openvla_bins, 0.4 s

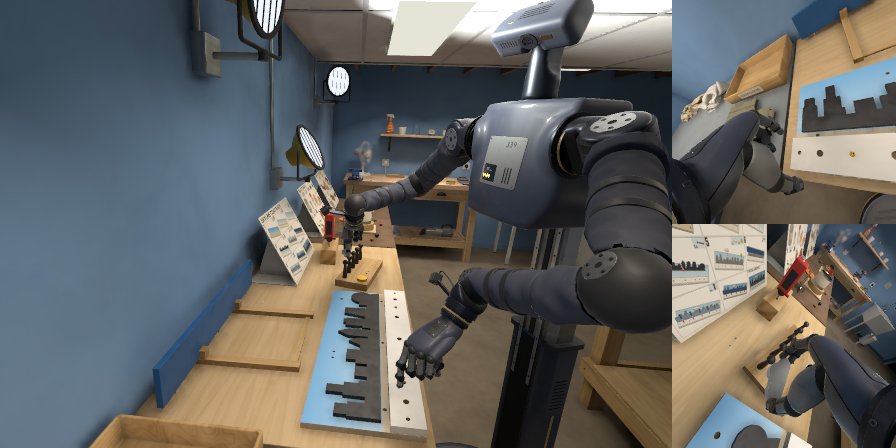R 44 98 1319, -3 96 27, 3 -27 96, 65, tips 15 6 125, 24 85 126, 6 86 125, -10 42 56, -22 42 51. L 171 313 726, -4 96 28, 92 -7 39, 52, tips 15 -1 125, 15 -92 126, 6 -44 74, -10 -40 66, -22 -39 60. Base. Camera 614, 4 -96 -27

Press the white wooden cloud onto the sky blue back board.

129 127 129 128 129 128 132 128 128 128 128 128 128 128 128 128 128 128 128 128 128 128 128 128 128 128 128 128 135 128 128 128 128 128 128 128 128 128 128 128 128 128 128 128 125 128 132
